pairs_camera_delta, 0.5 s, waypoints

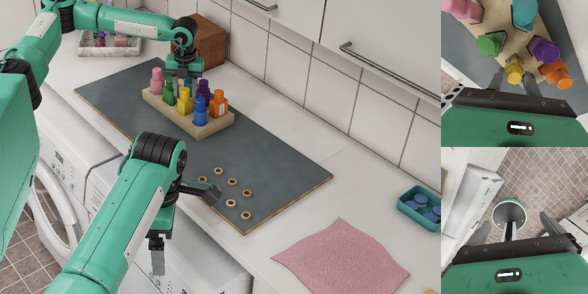R -106 176 1041, -3 78 63, -3 63 -78, 110. L -110 -169 1764, -3 77 63, 99 10 -7, 45. Base. Camera 1101, 3 -78 -63

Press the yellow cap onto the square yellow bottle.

R: position x=+0 y=+0 z=+0 | L: position x=-14 y=-35 z=-45 | base forward=+0 left=+0 turn_left=+0.0
